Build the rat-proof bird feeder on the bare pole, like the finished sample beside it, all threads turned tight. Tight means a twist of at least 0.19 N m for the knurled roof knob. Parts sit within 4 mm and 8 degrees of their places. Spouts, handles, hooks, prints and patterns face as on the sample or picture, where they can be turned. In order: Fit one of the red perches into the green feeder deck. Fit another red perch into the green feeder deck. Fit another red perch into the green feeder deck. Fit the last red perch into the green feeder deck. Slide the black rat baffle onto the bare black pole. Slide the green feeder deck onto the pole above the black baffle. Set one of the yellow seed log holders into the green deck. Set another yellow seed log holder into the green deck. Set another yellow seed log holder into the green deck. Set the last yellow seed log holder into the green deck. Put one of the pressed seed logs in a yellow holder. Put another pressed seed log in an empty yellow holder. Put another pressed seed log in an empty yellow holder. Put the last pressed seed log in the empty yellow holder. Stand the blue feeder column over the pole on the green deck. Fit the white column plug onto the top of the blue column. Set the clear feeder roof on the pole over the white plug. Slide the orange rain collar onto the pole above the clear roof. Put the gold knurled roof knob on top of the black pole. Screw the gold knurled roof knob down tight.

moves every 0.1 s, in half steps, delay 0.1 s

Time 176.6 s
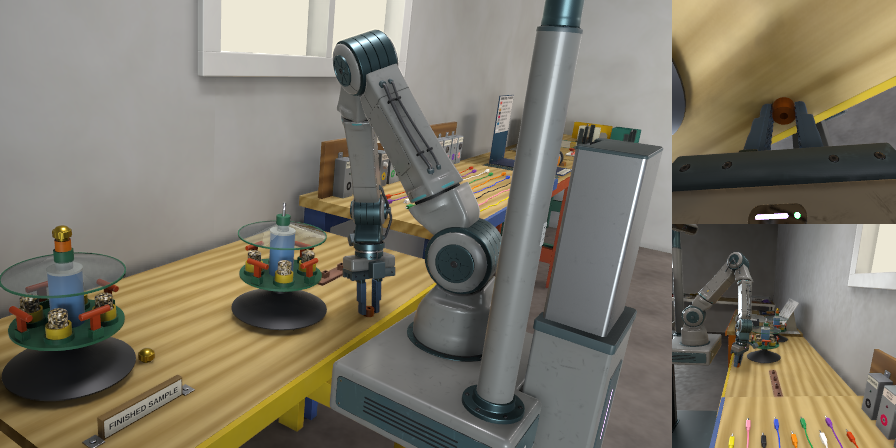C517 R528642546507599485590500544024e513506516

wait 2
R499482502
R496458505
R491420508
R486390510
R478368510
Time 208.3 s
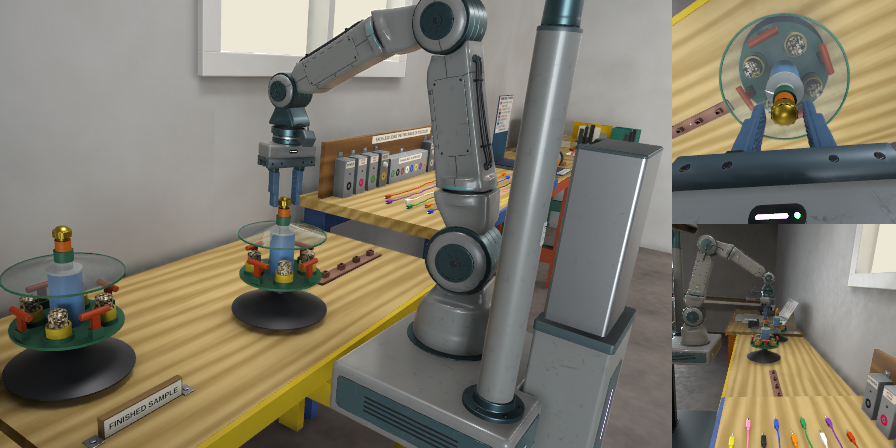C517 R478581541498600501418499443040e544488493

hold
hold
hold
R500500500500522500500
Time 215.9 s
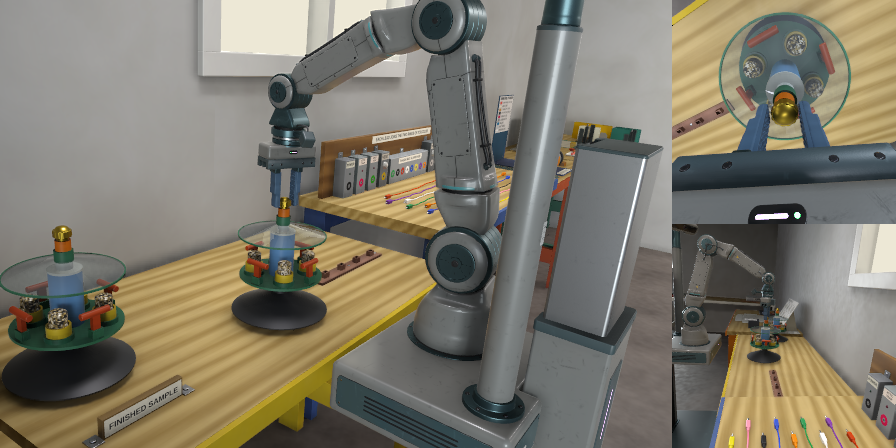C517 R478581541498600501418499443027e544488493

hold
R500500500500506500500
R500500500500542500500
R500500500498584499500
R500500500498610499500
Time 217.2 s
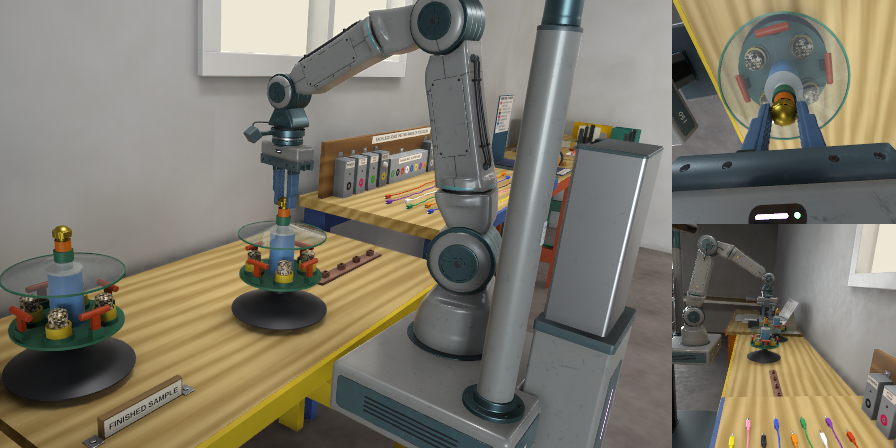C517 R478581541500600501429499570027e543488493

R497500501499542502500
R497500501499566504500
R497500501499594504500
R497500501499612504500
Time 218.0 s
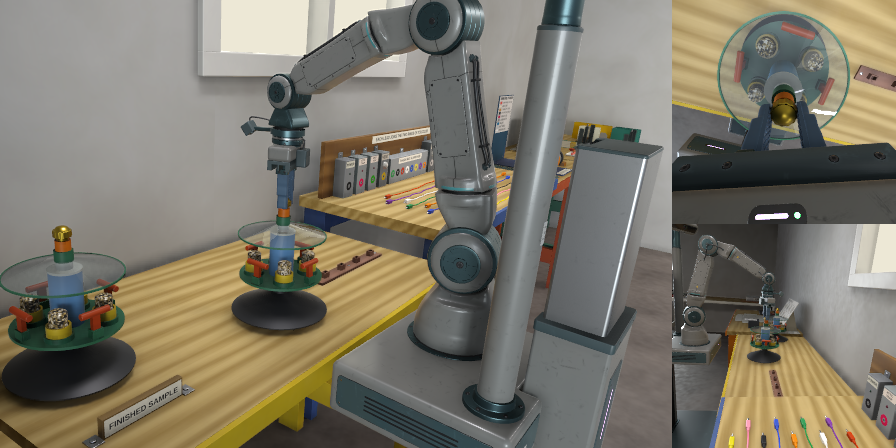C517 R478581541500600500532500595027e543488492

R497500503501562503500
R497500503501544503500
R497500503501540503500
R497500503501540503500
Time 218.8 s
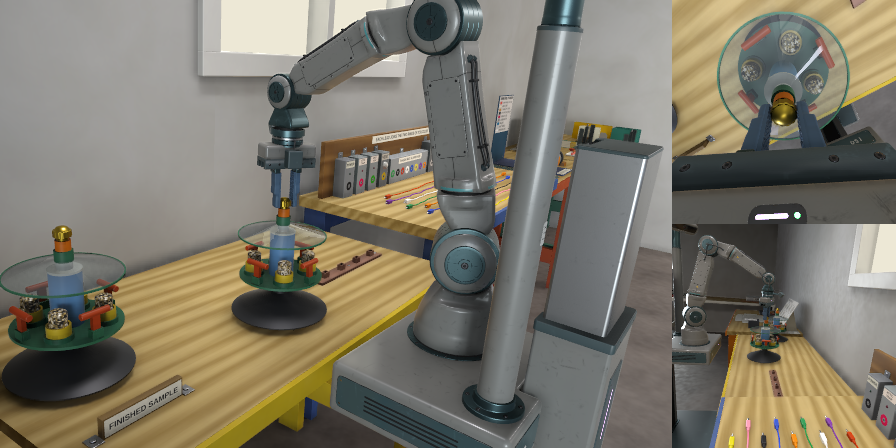C517 R478581541499600500592501540027e542488491

R499500504501562503500
R500500500500472500500
hold
hold
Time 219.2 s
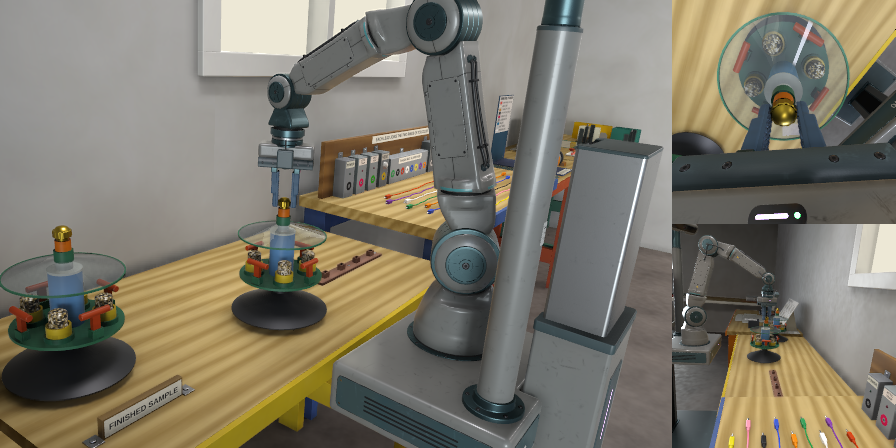C517 R478581541499600500600501507027e542488491

hold
hold
R499500502500524500500
R499498504500546500500
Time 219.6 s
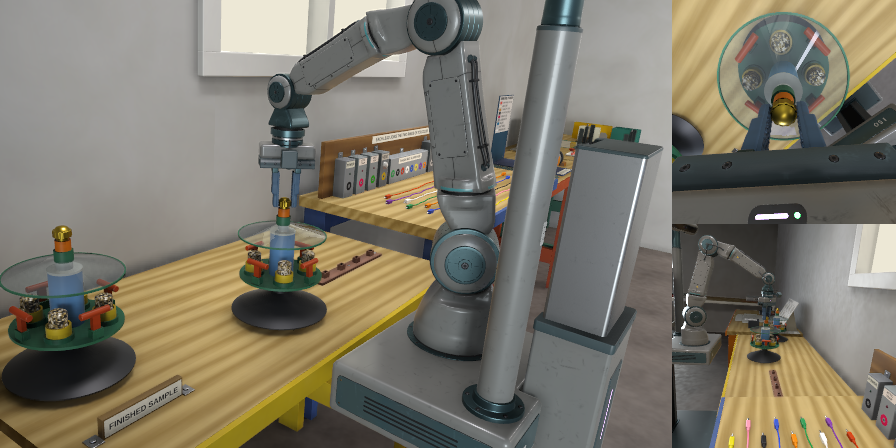C517 R478581541499600500598501521027e542488491

R499498504500542500500
hold
hold
hold
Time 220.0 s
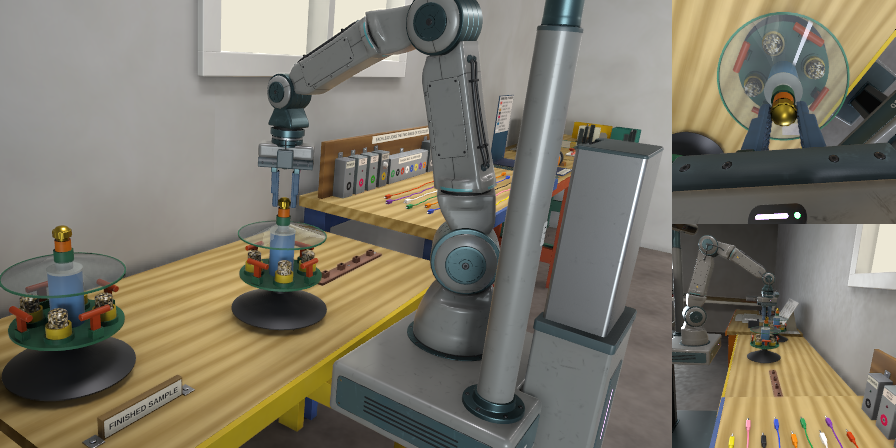C517 R478581541499600500600501500027e542488491

R500500500500500500500
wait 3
R500500500500500500510
R499500502500500500508
hold
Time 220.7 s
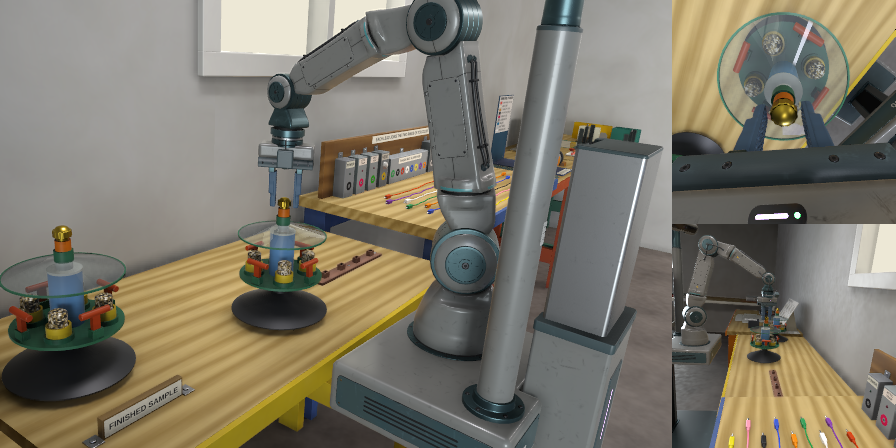C517 R478581541499600500600501499037e542488491

R500500500
R500494500
R500476500
R500450500500498500500
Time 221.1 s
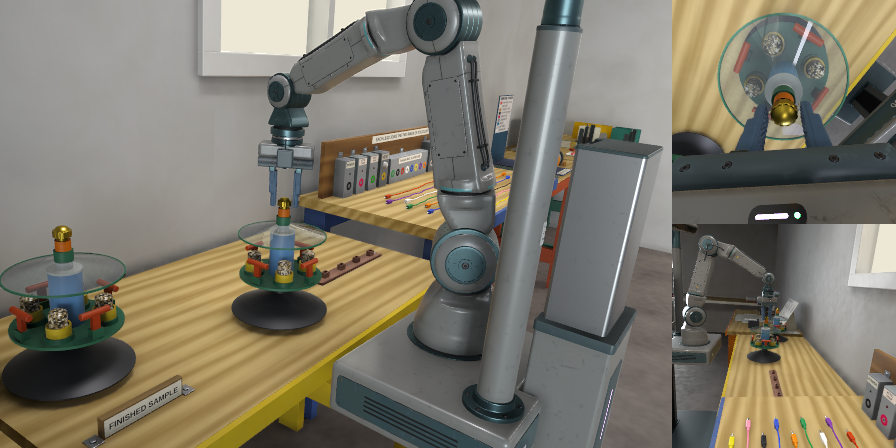C517 R478580541499600500600501499035e542488491

R503418499
R505406497500498500540
R511420493500500500540
R516446489500500500531
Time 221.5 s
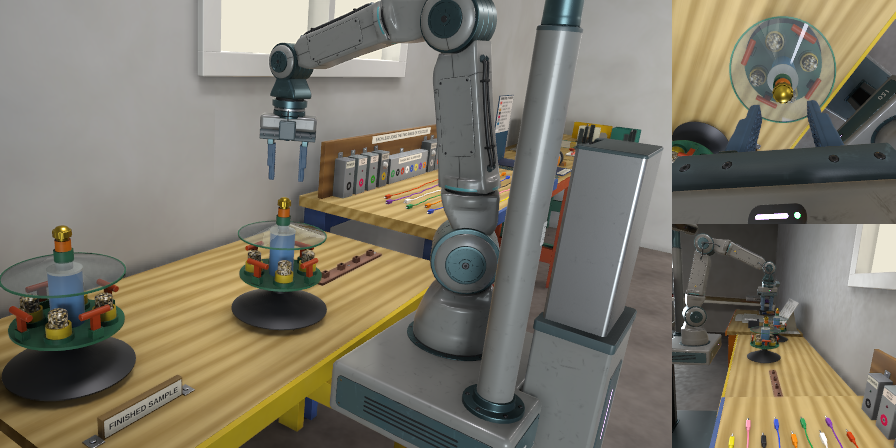C517 R478565541499600500600501501065e547487490

R520468485
R516482489
R511494493
hold
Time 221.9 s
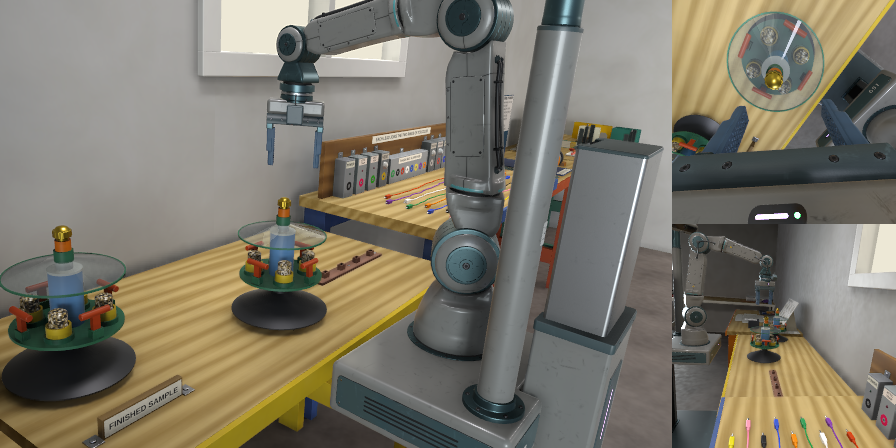C517 R482559538499600500600501500081e553486488

R500500500
hold
hold
hold
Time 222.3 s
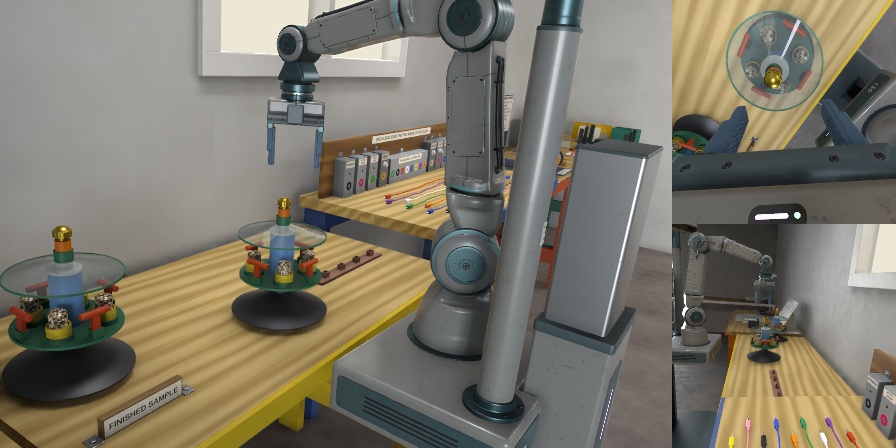C517 R482559538499600500600501500081e553486488

hold
hold
hold
hold
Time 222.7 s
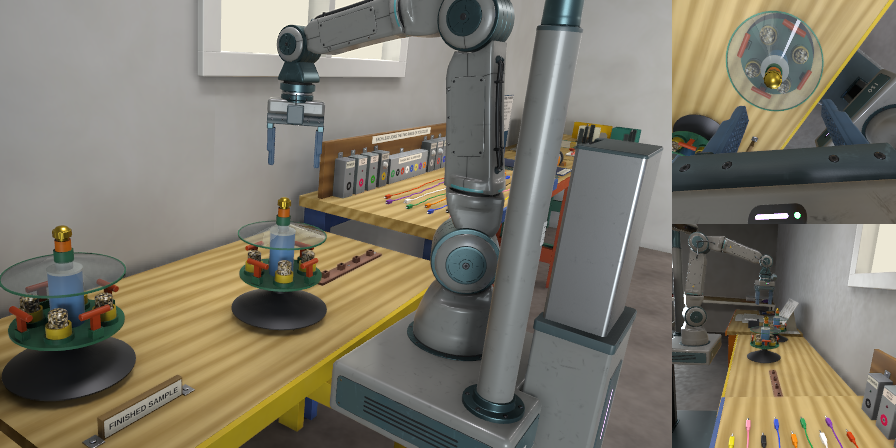C517 R482559538499600500600501500081e553486488

done
